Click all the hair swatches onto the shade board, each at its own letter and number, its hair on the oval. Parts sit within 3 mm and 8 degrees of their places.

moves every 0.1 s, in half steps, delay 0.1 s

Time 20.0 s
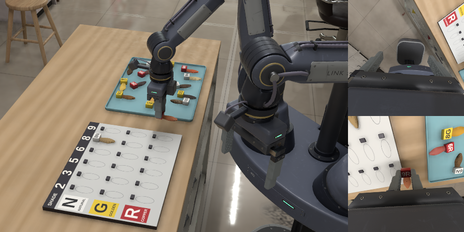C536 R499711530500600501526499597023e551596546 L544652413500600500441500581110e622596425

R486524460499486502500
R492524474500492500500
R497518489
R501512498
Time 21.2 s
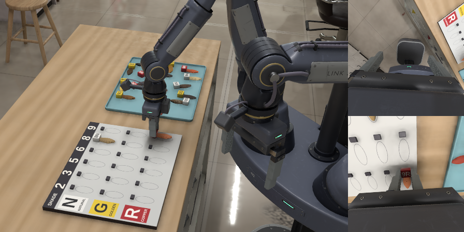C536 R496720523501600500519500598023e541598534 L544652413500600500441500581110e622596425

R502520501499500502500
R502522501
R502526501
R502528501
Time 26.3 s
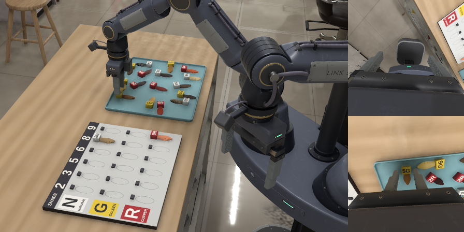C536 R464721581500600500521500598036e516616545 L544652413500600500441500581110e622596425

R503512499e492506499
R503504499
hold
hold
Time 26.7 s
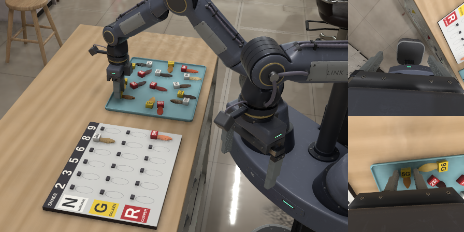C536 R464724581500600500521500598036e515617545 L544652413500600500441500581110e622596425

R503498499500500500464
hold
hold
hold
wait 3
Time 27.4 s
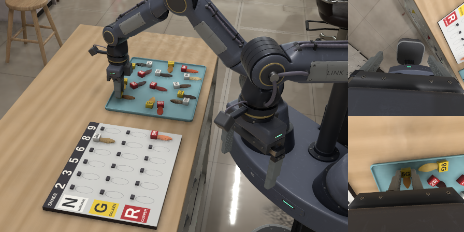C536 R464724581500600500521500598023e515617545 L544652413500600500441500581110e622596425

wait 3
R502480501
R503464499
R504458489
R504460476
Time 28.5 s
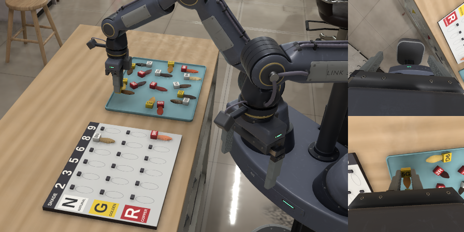C536 R464712569500600501521499598023e524608540 L544652413500600500441500581110e622596425

R510482370
R510486368
R510494368
R509498366
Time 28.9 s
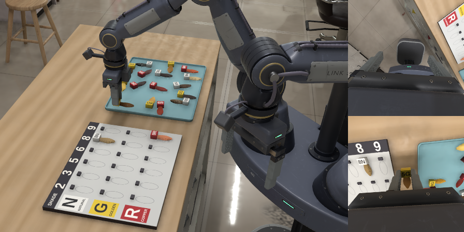C536 R466708541500600501520499598023e530604531 L544652413500600500441500581110e622596425

R509498366
R509498366e503502440
R509504372498498499500e500508437
R508508376
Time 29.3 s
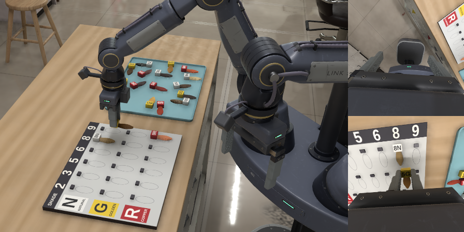C536 R467709513500600501520499598023e530604519 L544652413500600500441500581110e622596425

R507516397
R507522416
R504524442
R503522467
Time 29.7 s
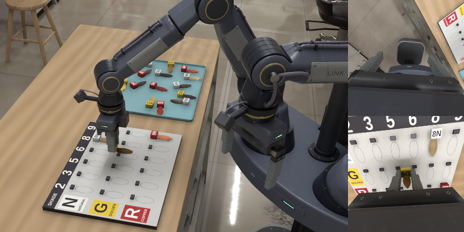C536 R469713492501600501519499598023e529608509 L545652413500600500441500581110e622596425

R503518486
R501514496
R502506501
hold
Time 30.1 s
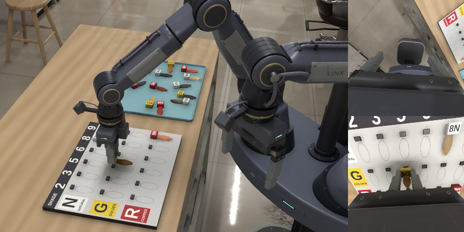C536 R468717489500600500519500598023e527609507 L545652413500600500441500581110e622596425

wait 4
R501498503
hold
hold
hold
R502508501
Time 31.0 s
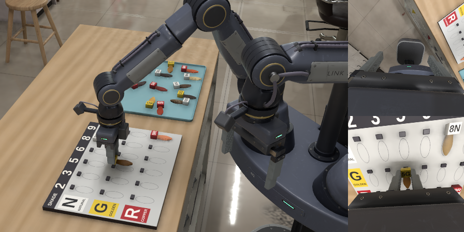C536 R468717489500600500519500598023e527609507 L545652413500600500441500581110e622596425

R502518501
R502520501
R502516501
R502516501
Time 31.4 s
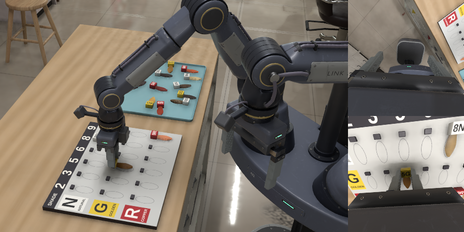C536 R469720489501600500519500598023e526611506 L544652413500600500441500581110e622596425

R502518501
R502522501
R501526503
R501528503
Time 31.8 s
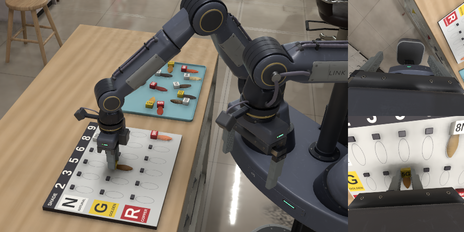C536 R468721489500600500519500598023e525612505 L545652413500600500441500581110e622596425

hold
hold
R501512503500500500500
R501498503
R501496503
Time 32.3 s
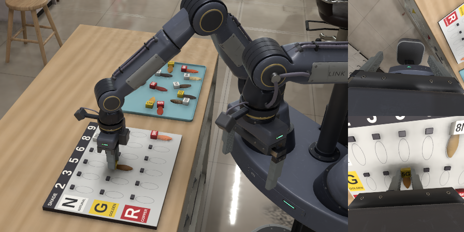C536 R468721489500600500519500598023e525611506 L544652413500600500441500581110e622596425

hold
hold
hold
R502496501500500500513
hold
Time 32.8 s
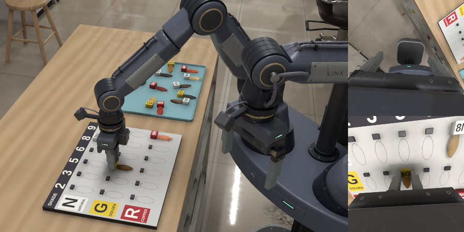C536 R468721489500600500519500598023e525611506 L545652413500600500441500581110e622596425

hold
hold
R502498501
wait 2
R502488501500500500496
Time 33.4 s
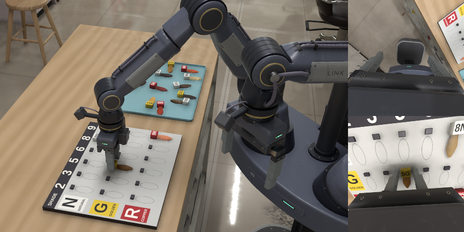C536 R468721489500600500519500598036e526611506 L545652413500600500441500581110e622596425

R503476503
R508472509499496502500
R515474520499490502500
R525476538500480500500
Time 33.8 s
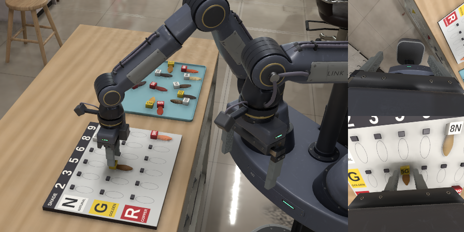C536 R469716490500600500517500599032e529608509 L545652413500600500441500581110e622596425

R535476558500470500500
R550480578500460500500
R561482594500454500500
R567488603500448500500
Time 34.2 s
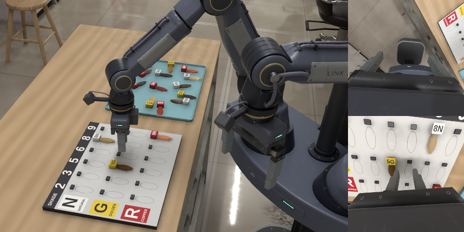C536 R478712504500600500492500600032e536601525 L545652413500600500441500581110e622596425

R567492603503446499500
R566496604503446499500
R568498607500446500500
R568498607500448500500
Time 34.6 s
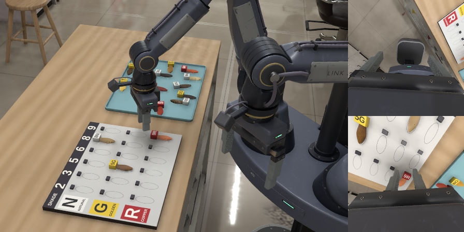C536 R492711526500600500454500589032e547597545 L545652413500600500441500581110e622596425

R568498605503446499500
R567502603503446499500
R568506605502446501500
R565510602500448500500e569510553
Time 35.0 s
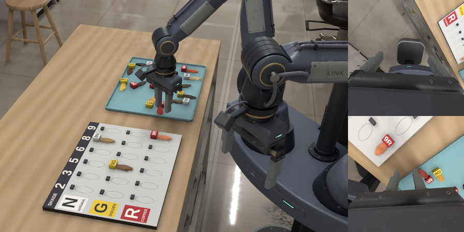C536 R506711549500600500423500564032e563597560 L544652413500600500441500581110e622596425

R562512599501450498500e561514546
R554516585503456499500e547512535
R545516568502464501500e535510522
R531512546502476501500e519506513
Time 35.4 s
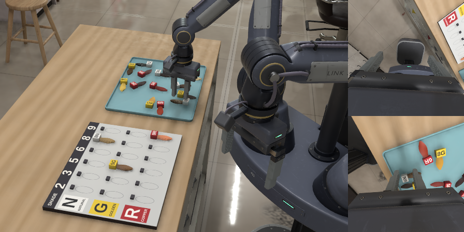C536 R518714568500600499406500534032e574600568 L545652413500600500441500581110e622596425

R518506529503486499500
R508502513
R503500505500498500500
hold
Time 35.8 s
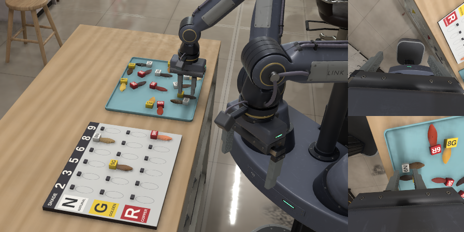C536 R522716573500600500403500525032e576601569 L544652413500600500441500581110e622596425

hold
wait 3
R501500498
hold
hold
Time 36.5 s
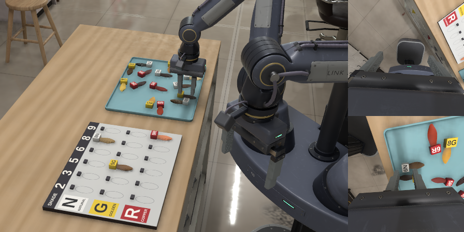C536 R521716573500600500403500525032e575600569 L545652413500600500441500581110e622596425

R502498501
hold
R502506501
R503518499
R503528497
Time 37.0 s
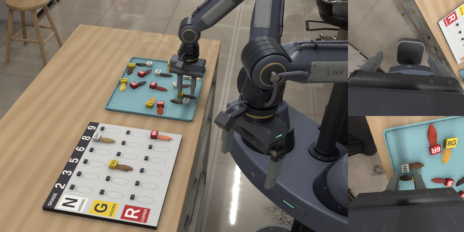C536 R522717573500600500403500525032e573600568 L545652413500600500441500581110e622596425

R503530499
R502524501
R502514501
R502508501
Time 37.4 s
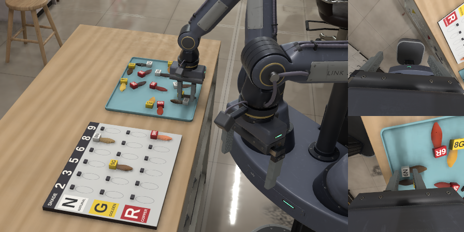C536 R522723573500600500403500525032e565600566 L544652413500600500441500581110e622596425

hold
hold
hold
R502498501500500500468
hold
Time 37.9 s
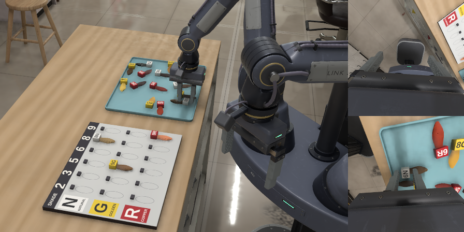C536 R522724573500600500403500525032e565600566 L544652413500600500441500581110e622596425

hold
hold
hold
hold
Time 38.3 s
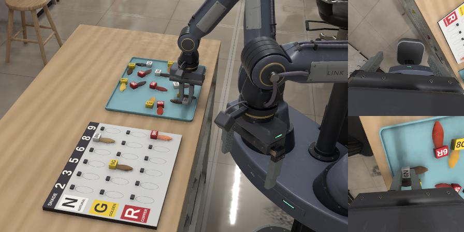C536 R522723573500600500403500525019e565600566 L545652413500600500441500581110e622596425

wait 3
R503500499
hold
hold
R505484497e520498498
R503468497e542498501
R497460495500506500500
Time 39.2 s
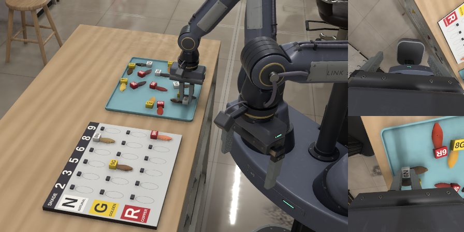C536 R522720573500600500403500525019e569599566 L544652413500600500441500581110e622596425

R489458490500514500500
R480462478500528500500
R469466466500542500500
R454472455500558500500
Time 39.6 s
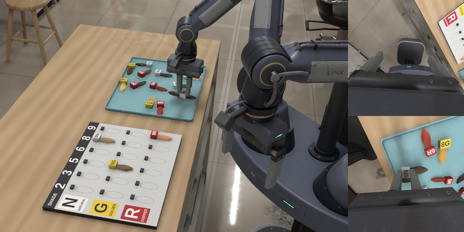C536 R517712568500600500410500544019e573599565 L545652413500600500441500581110e622596425

R444476446500570500500
R441482442499576502500
R440488440499580502500
R438494439499580502500
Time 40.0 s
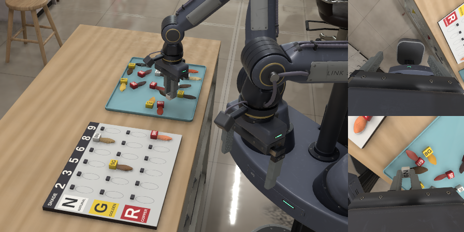C536 R505709557500600501445500584019e562597558 L544652413500600500441500581110e622596425

R436496439499580502500
R438498439499580502500
R438498439498582499500
R440498440497578501500
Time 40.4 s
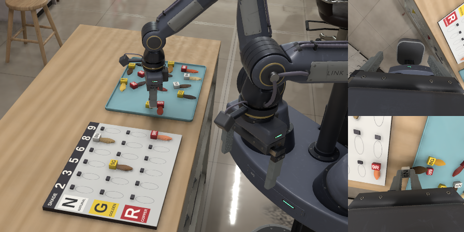C536 R491709544501600500501500600019e549597548 L544652413500600500441500581110e622596425

R440498440499580502500
R441498442500578500500
R439498442500578500500e452516429
R439498442499580502500e453518425
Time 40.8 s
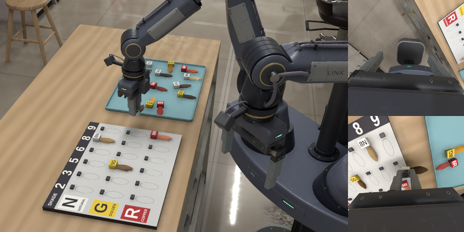C536 R477709531501600500557499582019e537600535 L544652413500600500441500581110e622596425

R440498440499578502500e458522429
R440498440499580502500
R440500440500578500500
R439504442500578500500
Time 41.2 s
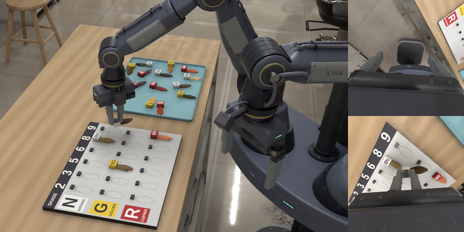C536 R464708518501600500593499538019e529605520 L545652413500600500441500581110e622596425

R441510442499576502500
R453516453499564502500
R462520462499550502500
R474524477500534500500
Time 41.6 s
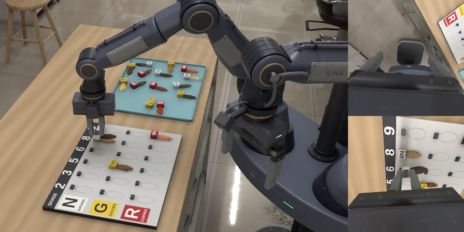C536 R453712507500600500600500491019e521614507 L544652413500600500441500581110e622596425

R485524487500522500500
R496518494
R501512498
R502506501499500502500
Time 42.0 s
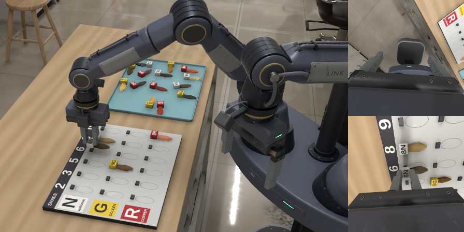C536 R451716505501600500598499481019e518618505 L545652413500600500441500581110e622596425

hold
hold
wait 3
R502496501
hold
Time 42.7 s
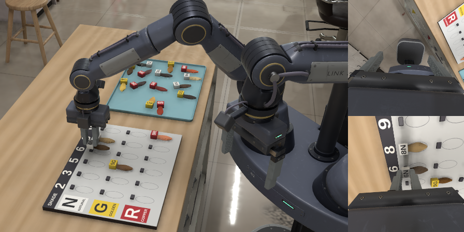C536 R451717505500600500598500481019e518618505 L544652413500600500441500581110e622596425

hold
hold
R501506503
R501516503
R504518501
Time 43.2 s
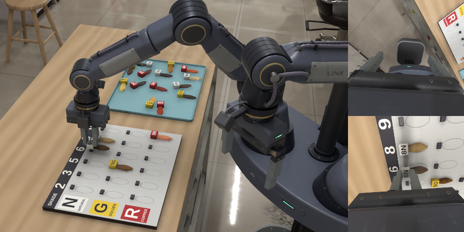C536 R451718506500600500598500481019e518618505 L545652413500600500441500581110e622596425

R502516501
R502516501
R502520501
R502522501
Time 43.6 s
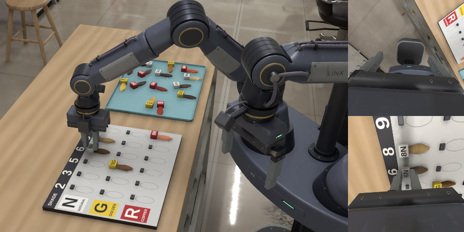C536 R451721506500600500598500481019e516620504 L545652413500600500441500581110e622596425

R504526501
R504528501
hold
hold
hold
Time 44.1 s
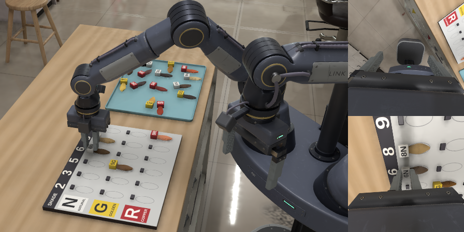C536 R450721506499600500598501481019e516620504 L545652413500600500441500581110e622596425

R504512501
R504498501
R504496501
R504494501
hold
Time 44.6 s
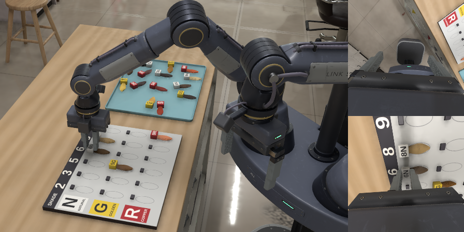C536 R450721506500600500598500481019e517619504 L544652413500600500441500581110e622596425

hold
R504494501501500498513
hold
hold
hold
